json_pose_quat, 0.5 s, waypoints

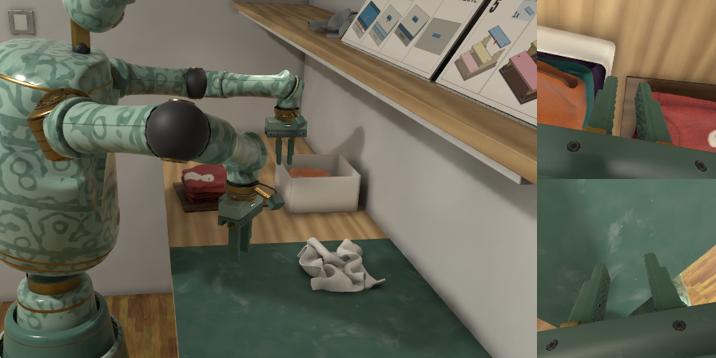R 413 -248 132, 0 0 -100, -56 -83 0, 37. L 600 225 168, 2 1 -100, -100 0 -2, 20. Base. Camera 254 -1325 693, 18 92 -35, 98 -17 5
{"right": {"position": [0.413, -0.248, 0.132], "rotation": [0.001, 0.956, -0.295, -0.001], "gripper": 0.037}, "left": {"position": [0.600, 0.225, 0.168], "rotation": [0.008, -0.707, 0.707, -0.004], "gripper": 0.020}, "base": [0.000, 0.000, 0.000]}

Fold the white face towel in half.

{"right": {"position": [0.415, -0.246, 0.132], "rotation": [0.002, 0.956, -0.294, -0.002]}, "left": {"position": [0.602, 0.226, 0.167], "rotation": [0.006, -0.708, 0.707, -0.004]}, "base": [-0.013, -0.015, -0.005]}
